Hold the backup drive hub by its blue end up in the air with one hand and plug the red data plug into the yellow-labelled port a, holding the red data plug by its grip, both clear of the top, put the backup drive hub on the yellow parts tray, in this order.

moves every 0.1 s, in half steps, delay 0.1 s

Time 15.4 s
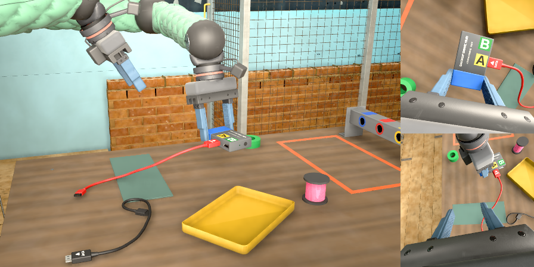C518 R463550488547585522545499411058e356517381 L512583484514597481420500440059e460521613

R446468482 L508502407500486500500
R465478490 L508502407498486500500e493512376
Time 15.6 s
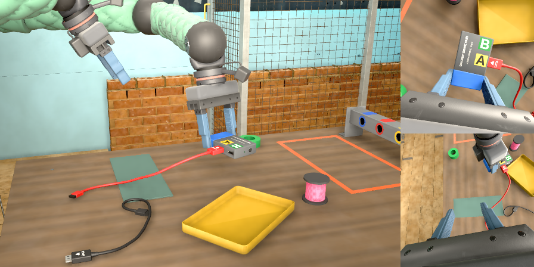C518 R458548486547586522544499410058e353516379 L513583476515597482422500437059e460521608

R484490498 L508506409498486498500e487510381
R494494503500500500503 L509510413500486498500
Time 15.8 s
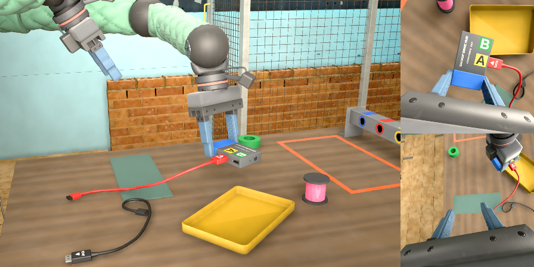C518 R455546484546586522544500410058e350514377 L514584464515597483426500433059e459521592

L505518417500486500500
L505522421498488500500
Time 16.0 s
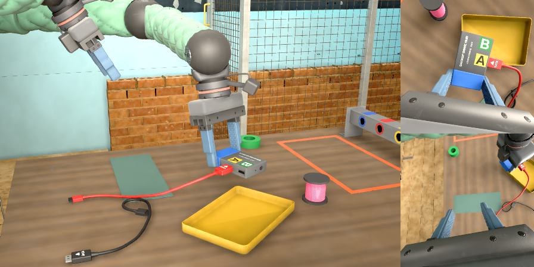C518 R455546484546586522544500410058e349515377 L515586455516597484430500429059e457523581

L506524429498488498500
L505524437500490498500
